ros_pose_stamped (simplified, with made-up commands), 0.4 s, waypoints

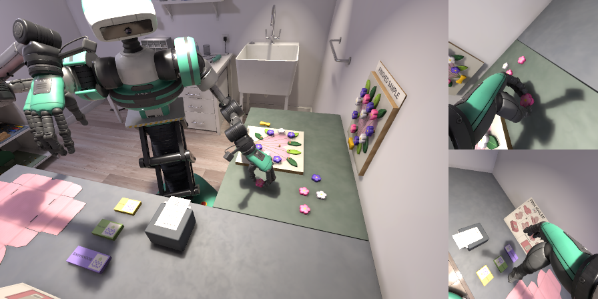R 487 -97 390, 0 0 -100, 100 0 0, 96, tips 15 -12 123, 21 106 124, 4 106 125, -13 107 122, -28 104 102. L 460 394 45, 0 -1 -100, -62 -79 1, 29, tips 16 -25 124, 23 -68 125, 7 -69 125, -10 -40 58, -21 -40 53. Base. Camera 961 198 667, -75 10 -65, 19 98 -7
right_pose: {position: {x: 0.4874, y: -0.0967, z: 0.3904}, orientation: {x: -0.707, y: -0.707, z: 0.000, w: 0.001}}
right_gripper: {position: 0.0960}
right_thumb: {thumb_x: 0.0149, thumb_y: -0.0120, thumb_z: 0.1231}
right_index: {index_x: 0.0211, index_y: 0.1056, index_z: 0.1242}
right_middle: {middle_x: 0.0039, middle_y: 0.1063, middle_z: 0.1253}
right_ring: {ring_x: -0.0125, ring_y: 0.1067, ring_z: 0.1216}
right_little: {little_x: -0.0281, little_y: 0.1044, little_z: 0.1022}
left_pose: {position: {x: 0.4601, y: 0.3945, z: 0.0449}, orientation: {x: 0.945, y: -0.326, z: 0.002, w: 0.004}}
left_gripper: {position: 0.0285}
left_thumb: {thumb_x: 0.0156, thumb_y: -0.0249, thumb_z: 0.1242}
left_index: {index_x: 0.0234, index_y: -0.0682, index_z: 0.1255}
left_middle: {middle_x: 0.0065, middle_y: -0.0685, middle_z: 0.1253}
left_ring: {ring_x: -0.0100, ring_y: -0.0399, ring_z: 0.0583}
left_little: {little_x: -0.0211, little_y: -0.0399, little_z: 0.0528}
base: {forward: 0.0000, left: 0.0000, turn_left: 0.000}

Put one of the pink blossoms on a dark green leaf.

right_pose: {position: {x: 0.4873, y: -0.0966, z: 0.3901}, orientation: {x: -0.707, y: -0.707, z: 0.001, w: 0.000}}
left_pose: {position: {x: 0.4150, y: 0.4697, z: 0.0812}, orientation: {x: 0.978, y: -0.207, z: -0.001, w: 0.007}}
left_gripper: {position: 0.0129}
left_thumb: {thumb_x: 0.0155, thumb_y: -0.0388, thumb_z: 0.1213}
left_index: {index_x: 0.0231, index_y: -0.0612, index_z: 0.1236}
left_middle: {middle_x: 0.0060, middle_y: -0.0622, middle_z: 0.1233}
left_ring: {ring_x: -0.0097, ring_y: -0.0410, ring_z: 0.0570}
left_little: {little_x: -0.0209, little_y: -0.0404, little_z: 0.0515}
base: {forward: -0.0001, left: 0.0000, turn_left: 0.000}
